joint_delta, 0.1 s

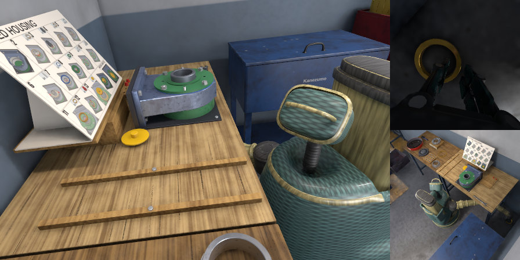R joints 80 39 -61 47 -99 67 66, 505 -1023 51, 1 0 -100, -46 89 0, 34. Torso joints 5. Base. Camera 511 490 1266, -14 -82 -55, -97 23 -9

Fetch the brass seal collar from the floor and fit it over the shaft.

R484502512493506494502500 B500500500
